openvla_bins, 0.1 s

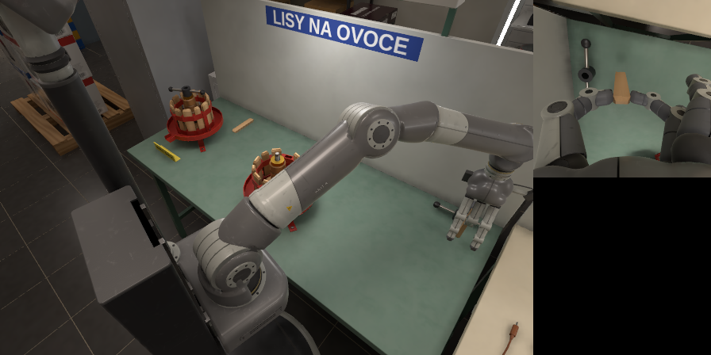R 612 112 941, 8 71 70, -58 61 -54, 23, tips 0 -25 158, 30 109 168, 0 21 162, -30 110 168. Base. Camera 926, -7 -71 -70

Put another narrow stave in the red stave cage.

112 116 134 128 120 120 13 128 128 128 128 128 128 128 127 128 128 128 128 128 128 128
